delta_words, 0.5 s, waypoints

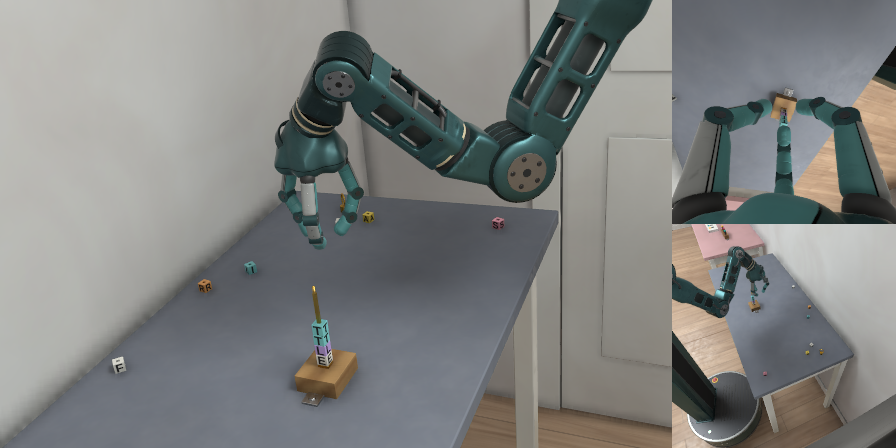R -76 458 939, 0 100 0, 78 0 -62, 34, tips 0 -25 153, 22 13 153, -22 13 153. Camera 644, -5 43 90, 99 12 0

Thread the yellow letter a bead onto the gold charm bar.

R right 20 down 35 away 147 cw 34 close 1t500501500i500500500m500500500
